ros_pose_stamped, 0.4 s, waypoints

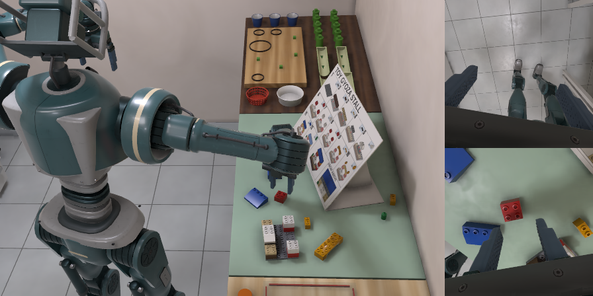R 345 -443 71, -1 -1 -100, -13 -99 1, 47. L 429 213 353, 0 0 -100, 0 -100 0, 110. Base. Camera -784 -781 1257, 69 32 -65, 38 -92 -6
right_pose: {position: {x: 0.3453, y: -0.4428, z: 0.0707}, orientation: {x: 0.998, y: -0.064, z: -0.006, w: 0.005}}
right_gripper: {position: 0.0475}
left_pose: {position: {x: 0.4286, y: 0.2131, z: 0.3532}, orientation: {x: 1.000, y: 0.000, z: 0.000, w: 0.001}}
left_gripper: {position: 0.1100}
base: {forward: 0.0000, left: 0.0000, turn_left: 0.000}

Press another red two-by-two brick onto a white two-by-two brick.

right_pose: {position: {x: 0.3578, y: -0.4365, z: 0.0677}, orientation: {x: 0.997, y: -0.074, z: 0.000, w: 0.005}}
left_pose: {position: {x: 0.4286, y: 0.2133, z: 0.3532}, orientation: {x: 1.000, y: 0.000, z: 0.000, w: 0.001}}
base: {forward: 0.0002, left: 0.0001, turn_left: 0.000}
